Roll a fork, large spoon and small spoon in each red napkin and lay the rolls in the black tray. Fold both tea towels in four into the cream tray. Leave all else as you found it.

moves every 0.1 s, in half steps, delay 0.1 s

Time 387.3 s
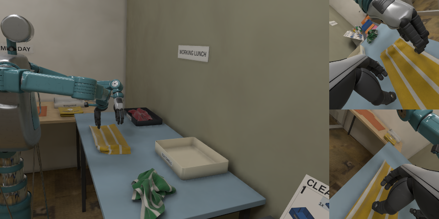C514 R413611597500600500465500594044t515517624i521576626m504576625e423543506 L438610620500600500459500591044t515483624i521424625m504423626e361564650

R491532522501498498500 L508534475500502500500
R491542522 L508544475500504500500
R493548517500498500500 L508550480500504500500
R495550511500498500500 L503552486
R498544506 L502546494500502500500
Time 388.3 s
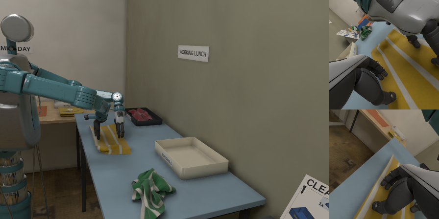C514 R411629602500600500463501593044t515517624i521576626m504576625e420554514 L440629613500600500462500592044t515483624i521424625m504423626e365569638

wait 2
R500502500 L500502500
R500504500 L500506500
R500508500 L500508500
R500510500 L500508500
R500510500 L500510500
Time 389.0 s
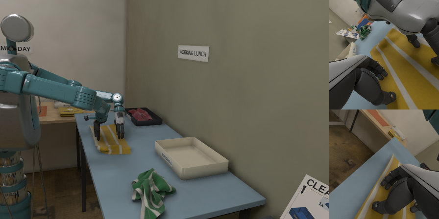C514 R411630602500600500463501593044t515517624i521576626m504576625e420555514 L440630613500600500462500592044t515483624i521424625m504423626e365569638

R500510500 L500512500
hold
R501510498
hold
Ri500501500m500501500
Rt501502500 Lt500498501
Rt500504500i500497500m500498500 Lt500496500i500502500m500502500
Rt500506500i500495500m500496500 Lt500494500i500504500m500504500
hold
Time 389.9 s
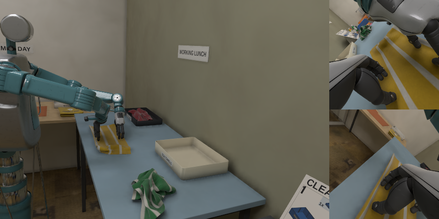C514 R411630602501600500464500593044t515517624i521576625m504575625e420556514 L440630613500600500462500592044t515483625i521425625m504425625e365569637

Rt500505500i500495500m500496500 L498510504i500504500m500504500
Rt500505500i500495500m500496500 Lt500495500i500504500m500504500
Ri500495500m500496500 Li500504500m500504500
Rt500505500i500495500m500496500 Lt500495500i500504500m500504500
Rt500505500i500495500m500496501 Lt500495500i500504500m500504501
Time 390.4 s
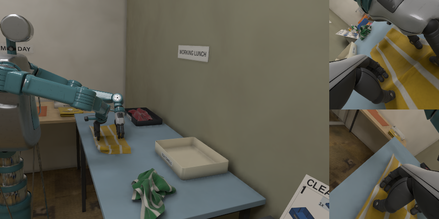C514 R411630602501600500464500593032t515522625i521569625m504569625e420556515 L440630613500600500462500592033t515479624i521430625m504431625e365569637

Rt500506500i500495500m500496501 Lt500495500i500504500m500504501
Rt500506500i500495500m500495500 Lt500495500i500504500m500504500
Rt501506500i500495500m500494500 Lt500494500i500504500m500505500
Rt501506500i500494500m500495500 L497510501t500494500i500504500m500505500
R501510498t501506500i500494500m500495500 Lt500494500i500504500m500504500
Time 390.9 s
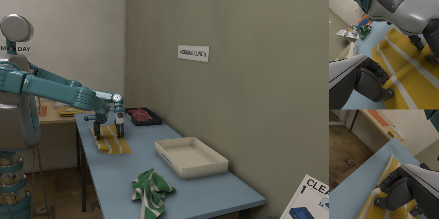C514 R411630602501600500464500593020t515527625i521562626m504562625e420556515 L440630613500600500462500592022t515474625i521436625m504437625e365569637

Rt500507500i500494500m500494500 Lt501494500i500504500m500505500
Rt500507500i500494500m500494500 L499510502t501494499i500504500m500505500
Rt500503499i500494499m500494499 Lt501494499i500504500
Ri500493499m500493499 L499510502500500500500t501494500i500505500m500505500
Ri500493499m500498499 Lt500499500i500505500m500505500
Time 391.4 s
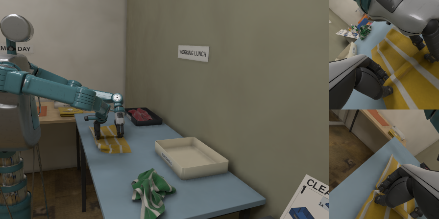C514 R411630602501600500464500593010t515531626i521555626m504556626e420556515 L440630613500600500462500592010t515468625i521442625m504444625e365569637

Ri500494499 Li500506500m500505500
Rt501508498i500496498m500497498 Lt500499499i500501499m500506499
Rt502517495i499491496m500493497 L498512504m500506499
Rt503526491i498486493m501490496 Lt501492498i500506498m500502499
Rt503528489i498486492m501489495 Lt502482495i499512496m500504497
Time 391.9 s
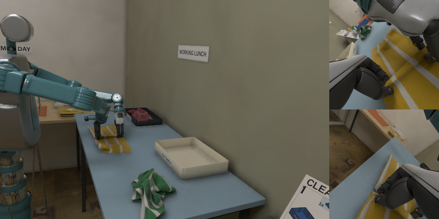C514 R411630602501600500464500593004t515532624i521548625m504554625e420556515 L440630613501600500462500592008t515470625i521444625m504449626e365569637

Rt503528489i498486493 Lt503473491i499518494m501506496
R500510496m500491496 Lt503471489i499518492m501507496
hold
Li498515493m500507497
R501512498i499483492
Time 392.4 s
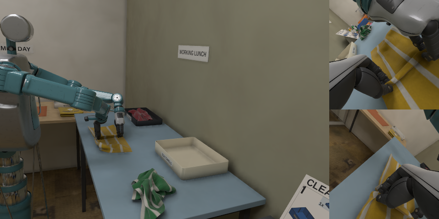C514 R411630602501600500463500593000t514535624i520549625m504550624e419556515 L440631613500600500462500592000t516465624i518450624m505451624e365569637

Rt504526489 Lt503473489i501516493
hold
Rt504527489m501492496 Lm501507497
hold
R500510496 L497512503t501472489
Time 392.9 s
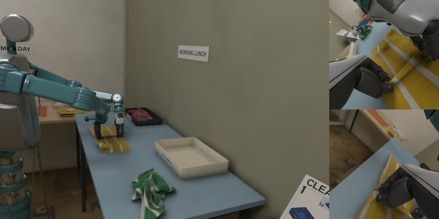C514 R411631603501600500464500593000t514535624i521549625m504550625e419556515 L440630613501600500462500592000t518466625i523451625m505452624e365569637

Ri498483492 Lm500507496
R500512496
Li496516493
Rm501491496
Rt504528489i497482492 Lt501471488
Li497516492
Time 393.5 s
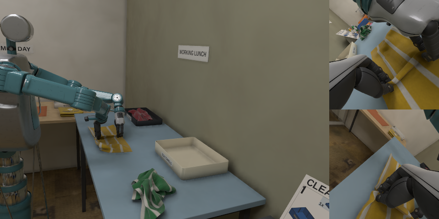C514 R411631602501600500464500593000t514535624i522548625m504550625e419556515 L440630613501600500462500592000t517466625i522451625m505452624e365569637

Rm501491496 Lm499507496
Rt504529488
Rm502490495
Ri498482491
Lm502507497
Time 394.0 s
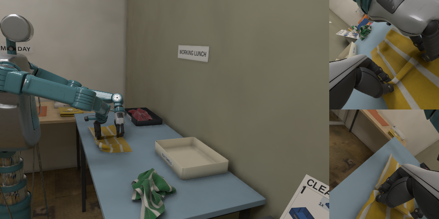C514 R411630602501600500464500593000t514535624i521548625m503549625e419556515 L440630613501600500462500592000t518466625i522451625m503453624e365569637

Lt501470488
hold
Li497517492
hold
R499510497
R499506497 L499506502m502507496
R499498497 L500498504i499518491
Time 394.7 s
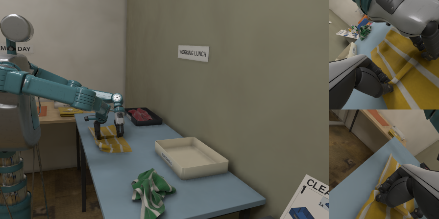C514 R412630602501600500464500593000t515535624i521549625m505549625e419556515 L440630613500600500462500592000t517466625i520451625m503454624e365569637

R500486496 L500486504
R499474497 L501474503
R498462499 L500462500
R498458499 L500458500
R501456498 L502454501499500502500
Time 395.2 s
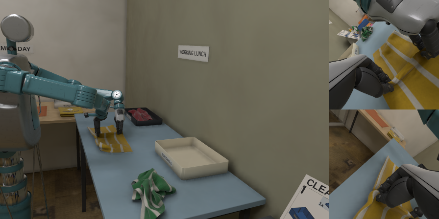C514 R411623602501600500463501593000t515536624i521549625m505549625e421552513 L440623613500600500462500592000t518466625i522451625m507453625e364568641

R500456500499498502500 L501456503
R500460500 L501460503
R498468499e505476498 L499470502
R500478500 L500476500
R500486500 L500484500
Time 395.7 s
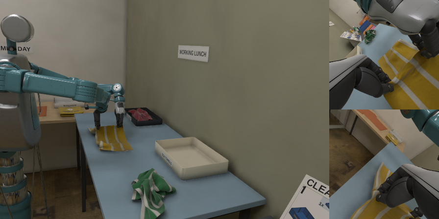C514 R412614602500600499463501593000t515536624i521549625m505549625e422546512 L440614614499600500462500592000t518466625i522451625m507453625e364565644

R500492500
hold
L502500501
hold
L500500500
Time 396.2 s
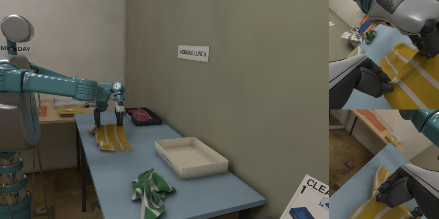C514 R412613602500600499463501593000t515536624i521549625m505549625e422546512 L440613614499600500462500592000t518466625i522451625m507453625e364565644

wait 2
R500490500 L500492500
R500480500 L500480500501498498500
R500468500501500498500 L500466500
R498458499502500496500 L499458502502496496500
R501444498502500496500 L501446503502496496500
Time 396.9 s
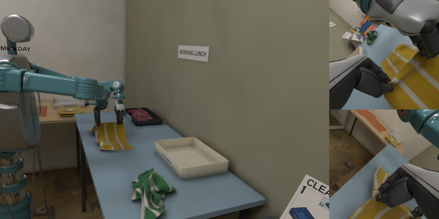C514 R412609602500600500463501593000t515536624i521549625m505549625e423544511 L440609614500600500461500592000t518466625i522451625m507453625e364564646

R503436499502500496500 L501436503502496496500
R503432499502500496500e501456492 L504432502502496496500e500468517
R503432499502498494500e500458494 L504432502502496496500
R503432499502498494500e499460491 L504432502502494494500
R503432499502498496500e499464493 L504432502502494494500
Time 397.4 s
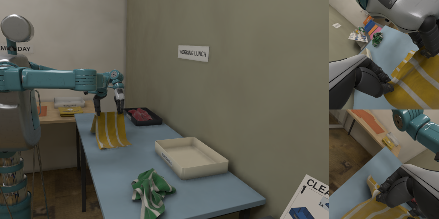C514 R412591602505600502462500592000t515536624i521549625m505549625e423532508 L441591614504600502457500590000t518466625i522451625m507453625e363556651

R504430500504498495500e498464495 L506432502503492493500
R507432499502498494500e497464492 L507432503505490493500i497518492
R512432498503498493500e496466494 L509432504506488491500
R514434497503498493500e496470494 L512434503506488491500
R517434496503498493500e495470496 L514434503506488491500
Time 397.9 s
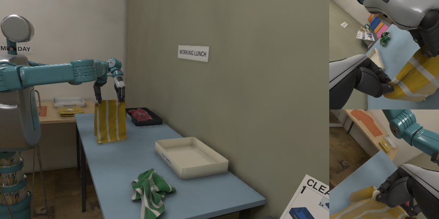C514 R414574601510599504460500592000t515536624i521549625m505550625e423524507 L442575615510599506450499587000t518466625i522452625m507453625e364549652

R519434495502498494500e495472496 L514434502506488491500
R521434496502496494500e493472495 L516434502506488490500e502476496
R521440496502496494500 L517438505506488491500t501469487e507464492
R521444496502498494500 L517446505505490493500
R519452497502498494500 L516452502505490493500
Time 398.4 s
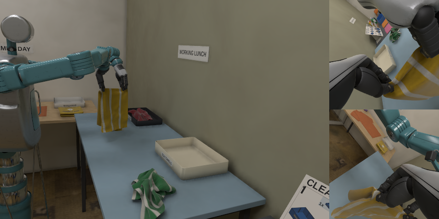C514 R420556601516598508458500591000t515536624i521549625m505550625e421516506 L447556616517598513440500580000t518466625i522452625m507453625e366538651

R512468496502498496500 L511468500504492495500
R510476497502500496500 L510476502502496496500
L506488502
hold
R500500500
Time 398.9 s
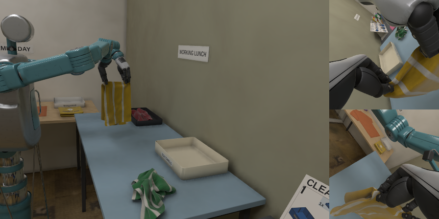C514 R423549600519598509457500590000t515536624i521549625m505550626e420514505 L450549617520597516436500577000t518466625i522452625m507453625e367534649

hold
hold
hold
hold
hold
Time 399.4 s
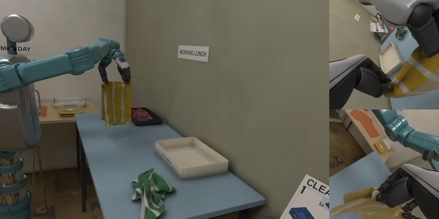C514 R423549600519598509457500590000t515536624i521549625m505550626e420514506 L449549617520597516436500577000t518466625i522452625m507453625e367534649

hold
hold
hold
hold
hold
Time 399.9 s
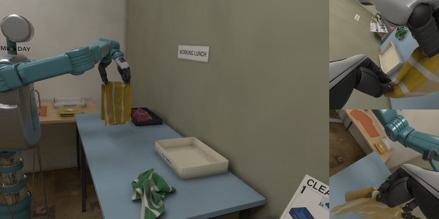C514 R423549600519598509457500590000t515536624i521549625m505550626e420514506 L449549617520597516437500577000t518466625i522452625m507453625e367534649

hold
hold
hold
hold
hold
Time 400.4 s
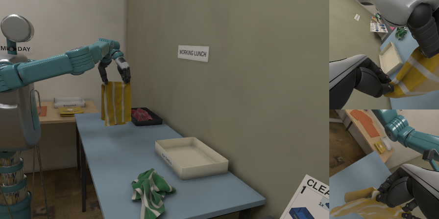C514 R423549600519598509457500590000t515536624i521549625m505550626e420514506 L449549617520597516437500577000t518466625i522452625m507453625e367534649

hold
hold
hold
hold
hold
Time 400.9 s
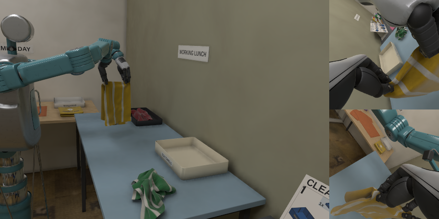C514 R423549600519598509457500590000t515536624i521549625m505550626e420514506 L449549617520597516437500577000t518466625i522452625m507453625e367534649

B503496499
B507489497
B513481495
B518474493
B523467490
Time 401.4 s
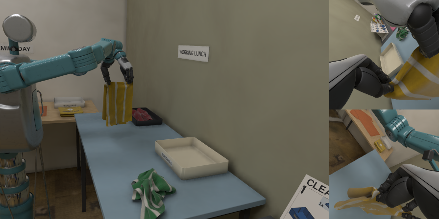C514 R429549595519598508458500591000t515536624i521549625m505550626e424514502 L456549611520597516437500578000t518466625i522452625m507453625e373534646

B527460488
R501500498 L503500499 B531455487
B534451487
B536448486
B537446485
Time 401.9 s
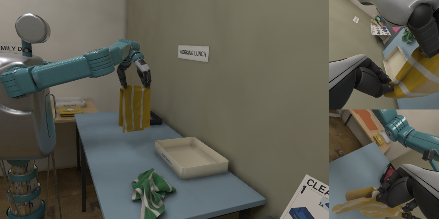C514 R456549573519598508463500593000t515536624i521549625m505550626e445514482 L483549588521597515441500581000t518466625i522452625m507453625e400534628

B537445484
B537445484
B537447485
B535449486
B532453486
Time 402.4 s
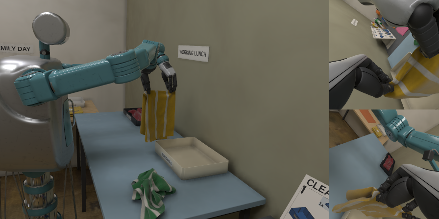C514 R491549541520598506469500595000t515536624i521549625m505550626e476514448 L519549554521597514447500585000t518466625i522452625m507453625e441534597

B528458488
B525464490
B521471492
B516478493
B510485495
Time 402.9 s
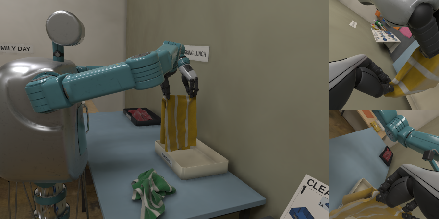C514 R510549522520598506472500596000t515536624i521549625m505550626e491514429 L538549534522597513450500586000t518466625i522452625m507453625e462534579

B504493498
hold
hold
hold
hold
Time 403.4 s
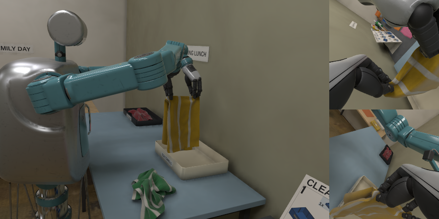C514 R510549520520598506473500596000t515536624i521549625m505550626e492514427 L539549532522597513450500587000t518466625i522452625m507453625e463534578

hold
hold
hold
R500500500
hold
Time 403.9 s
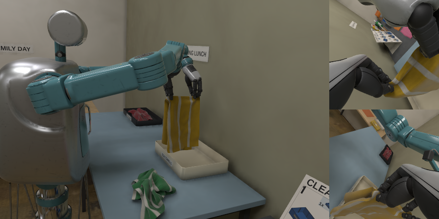C514 R511549520520598506473500596000t515536624i521549625m505550626e492514427 L539549532522597513450500587000t518466625i522452625m507453625e464534578

L500500500
hold
hold
hold
hold
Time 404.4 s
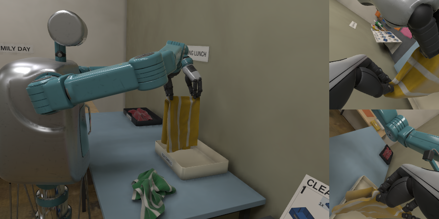C514 R511549520520598506473500596000t515536624i521549625m505550626e492514427 L539549532522597513450500587000t518466625i522452625m507453625e464534578

hold
hold
hold
hold
hold
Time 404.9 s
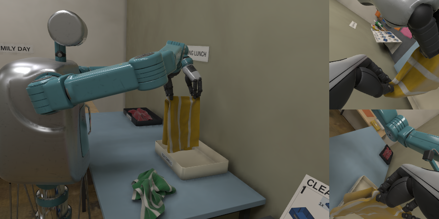C514 R511549520520598506473500596000t515536624i521549625m505550626e492514427 L539549532522597513450500587000t518466625i522452625m507453625e464534578

hold
hold
hold
R506500499 L506500499
R513500499 L513500499
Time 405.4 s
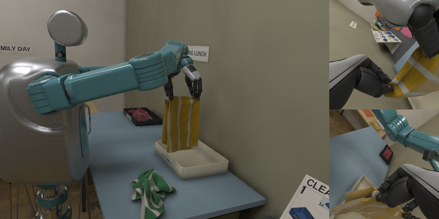C514 R511549520520598506473500596000t515536624i521549625m505550626e492514427 L540549532522597513450500587000t518466625i522452625m507453625e464534577

R519500498 L521500499500500498500
R525498497500502500500 L527500498503500497500
R531498497 L531500497503500495500
R538498496500502500500 L538500496
R541500493 L541500493501498494500
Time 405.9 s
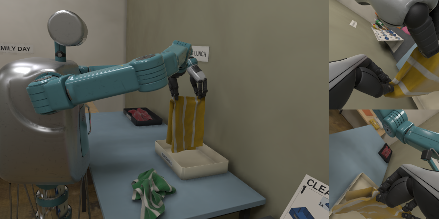C514 R517549519520598506473500596000t515536624i521549625m505550626e493515429 L546549531524596514450500587000t518466625i522452625m507453625e465532573

R541502491500502500500 L541500489503498495500
R540502488 L540502488504498493500
R538506486500504500500 L538506486504498493500
R532516487 L532516487503498495500
R525526487498502502500 L525526487503498495500e503490470
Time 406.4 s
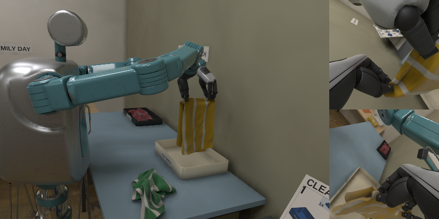C514 R528550516520598505476500597000t515536624i521549625m505550626e494518431 L557550528528594517449500586000t518466625i522452625m507453625e468526557

R518534486498502502500 L520532486e499500485
R511538486500502502500e503514486 L514536485501498496500e498510498
R510540484500502502500 L509540486501498496500e503518503
R507534485500502502500 L507536485501498496500e503516505
R503534486500502502500 L505534487e502514500
